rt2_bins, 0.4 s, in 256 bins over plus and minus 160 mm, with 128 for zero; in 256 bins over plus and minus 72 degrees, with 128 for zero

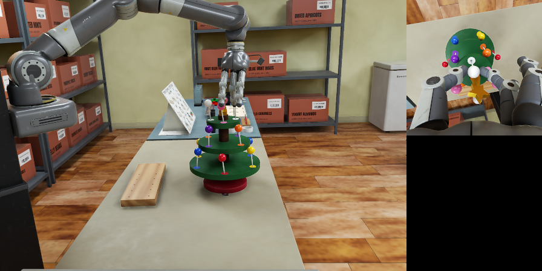R 638 -349 332, -10 -6 -99, -84 -53 11, 23, tips 0 -25 176, 30 100 173, 0 21 178, -30 100 173. Base. Camera -308 -1205 580, 65 71 -28, 73 -68 -4

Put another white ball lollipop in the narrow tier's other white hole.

0 130 126 127 132 132 128 241 128 124 128 128 128 128 128 133 129 128 128 128 128 128 128
